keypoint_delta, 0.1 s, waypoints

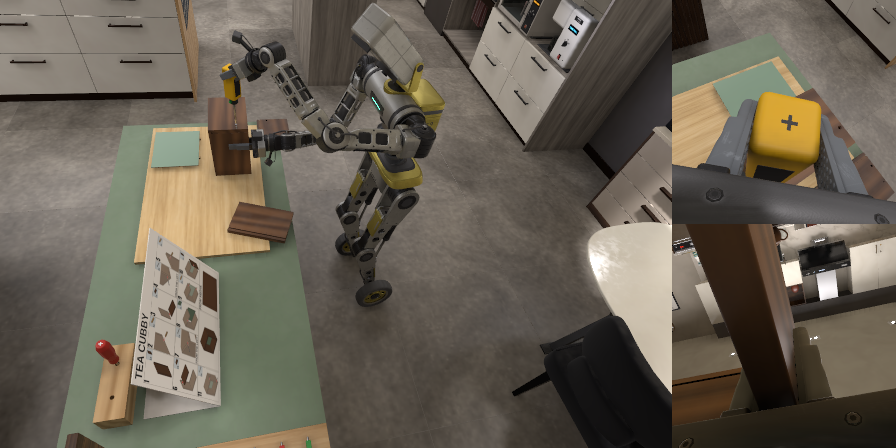R -285 994 1169, -98 0 -19, 19 0 -98, 16. L -268 708 1179, -71 58 40, 50 1 87, 42. Base. Camera 2019, 8 77 63, 99 -11 0

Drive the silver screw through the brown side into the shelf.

R500501499503497485498498514 L498511500495502491505502509 B500500500
